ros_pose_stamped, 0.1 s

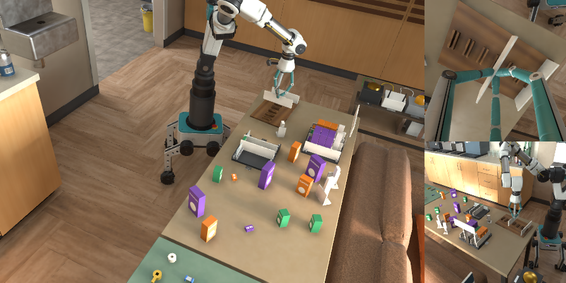R 351 -427 887, 0 0 -100, 55 84 0, 0, tips 0 -8 199, 4 3 198, -3 3 199. Base. Camera -115 -1911 1781, 8 77 -63, 100 -4 8
pose: {position: {x: 0.3515, y: -0.4270, z: 0.8867}, orientation: {x: 0.287, y: 0.958, z: -0.001, w: 0.001}}
gripper: {position: 0.0000}
thumb: {thumb_x: 0.0000, thumb_y: -0.0082, thumb_z: 0.1985}
index: {index_x: 0.0044, index_y: 0.0032, index_z: 0.1981}
middle: {middle_x: -0.0034, middle_y: 0.0033, middle_z: 0.1987}
base: {forward: 0.0000, left: 0.0000, turn_left: 0.000}

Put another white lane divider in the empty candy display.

pose: {position: {x: 0.3391, y: -0.4567, z: 0.9484}, orientation: {x: 0.278, y: 0.961, z: 0.002, w: -0.005}}
gripper: {position: 0.0241}
thumb: {thumb_x: 0.0000, thumb_y: 0.0109, thumb_z: 0.1909}
index: {index_x: -0.0185, index_y: -0.0110, index_z: 0.1862}
middle: {middle_x: 0.0199, middle_y: -0.0116, middle_z: 0.1861}
base: {forward: 0.0001, left: -0.0002, turn_left: 0.000}
